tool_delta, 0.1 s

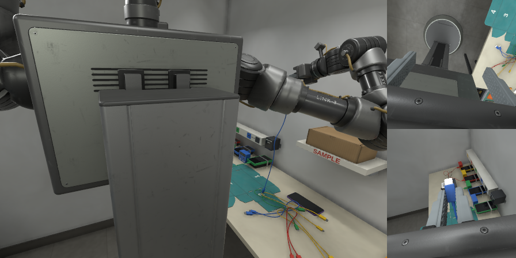R 410 57 861, -32 36 88, 94 0 35, 15. L -136 14 644, 0 100 0, 91 0 42, 110. Base. Camera 653, 1 32 95, 100 -3 0

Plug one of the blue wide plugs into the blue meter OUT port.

R511497479509506497486 L500500500 B500500500
